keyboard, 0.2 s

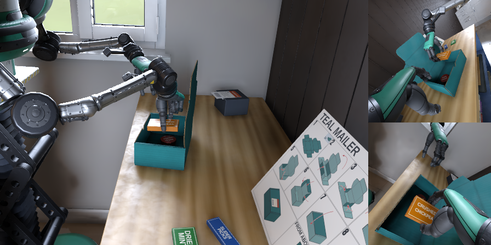R -34 458 956, 5 100 -1, 13 1 99, 53, tips 15 11 124, 23 79 125, 7 80 125, -10 43 56, -22 42 51. L -108 435 1165, 23 94 -25, -61 34 72, 71, tips 15 -4 125, 24 -89 125, 6 -89 125, -10 -40 66, -21 -40 59. Base. Camera 1419, 2 43 90, 100 -5 0

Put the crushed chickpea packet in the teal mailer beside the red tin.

R> a1 f30 w1 x15
